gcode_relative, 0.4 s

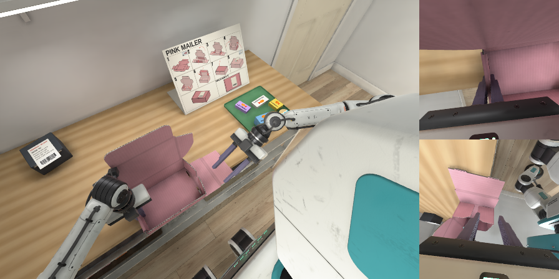R 364 -144 83, 8 77 -64, -100 5 -7, 55. L 448 162 23, 0 0 -100, -10 -99 0, 9. Base. Camera 189 92 744, 40 -38 -84, -65 -76 3

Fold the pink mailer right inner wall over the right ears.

T1 G91 G1 X-37.4 Y-79.2 Z-33.8 A-0.8 B-5.4 C4.1 S54.7
T2 G91 G1 X0.0 Y0.0 Z0.0 A0.0 B0.0 C0.0 S0.0
